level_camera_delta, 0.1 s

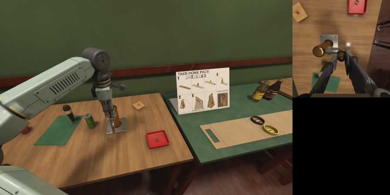R -171 369 387, 0 100 0, 23 0 -97, 20. Base. Camera 1362, 0 60 80, 100 0 0

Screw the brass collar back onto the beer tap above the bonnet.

R502500501500555500480 B500500500
